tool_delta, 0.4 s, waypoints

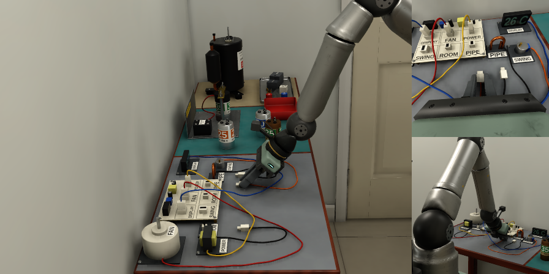R 51 683 1210, -69 72 8, 11 0 99, 17. Camera 700, -3 41 91, 100 8 0

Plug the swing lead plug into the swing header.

R516497486500499501483
